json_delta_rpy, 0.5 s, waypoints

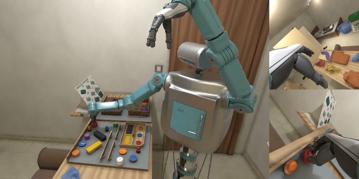R 286 -718 56, 1 -1 -100, -63 -77 0, 20, tips 14 29 124, 23 64 125, 6 65 125. L 446 10 773, 20 0 -98, -98 0 -20, 96, tips 15 12 123, 21 -106 124, 4 -106 125. Base. Camera 923 320 847, -69 -62 -39, -66 75 -1

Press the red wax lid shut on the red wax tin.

{"right": {"position": {"x": -1.3, "y": 0.8, "z": 4.3}, "rotation": {"roll": 0.3, "pitch": 0.5, "yaw": 0.1}, "grip": 0.78, "thumb": {"thumb_x": 1.7, "thumb_y": -28.2, "thumb_z": -0.3}, "index": {"index_x": 0.9, "index_y": 25.4, "index_z": -0.7}, "middle": {"middle_x": 0.0, "middle_y": 25.8, "middle_z": -0.7}}, "left": {"position": {"x": 1.1, "y": -3.0, "z": -0.2}, "rotation": {"roll": 0.1, "pitch": 0.0, "yaw": 0.0}}}
